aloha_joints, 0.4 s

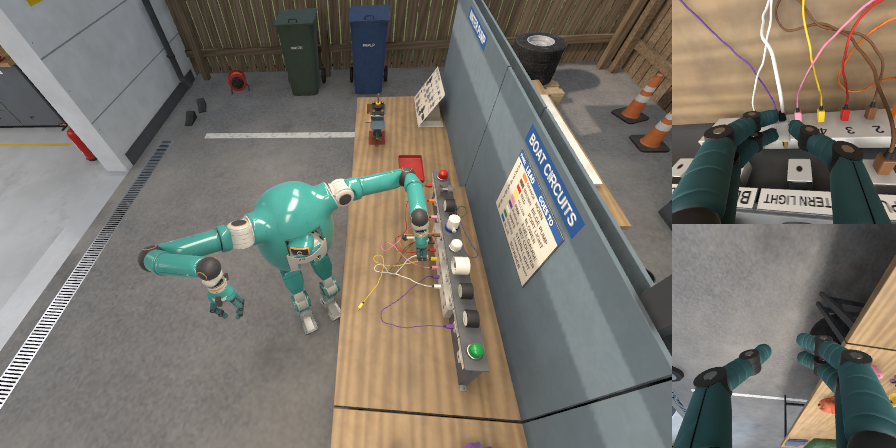R joints 125 109 -80 126 110 -100 -27, 341 -369 1156, 21 -9 -97, 33 94 -2, 28, tips 0 -23 145, 12 22 147, -12 22 147. L joints 19 88 4 116 81 -92 -12, 401 453 978, 21 10 -97, -72 69 -9, 9, tips 0 13 144, 12 -14 146, -12 -12 146. Torso joints 467. Base. Camera 934 -177 2197, -57 24 -78, 46 88 -7
[0.328, 1.534, 0.071, 2.027, 1.414, -1.610, -0.213, 0.07, 0.000, 0.013, 0.144, 0.012, -0.014, 0.146, -0.012, -0.012, 0.146, 2.174, 1.900, -1.403, 2.191, 1.921, -1.739, -0.468, 0.22, 0.000, -0.023, 0.145, 0.012, 0.022, 0.147, -0.012, 0.022, 0.147, 0.467, 0.000, 0.000, 0.000]

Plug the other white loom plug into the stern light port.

[0.293, 1.544, 0.092, 1.937, 1.407, -1.602, -0.220, 0.00, 0.000, -0.006, 0.135, 0.012, 0.000, 0.139, -0.012, 0.002, 0.139, 2.174, 1.900, -1.403, 2.192, 1.921, -1.740, -0.467, 0.22, 0.000, -0.022, 0.146, 0.012, 0.022, 0.147, -0.012, 0.023, 0.147, 0.467, 0.000, 0.000, 0.000]
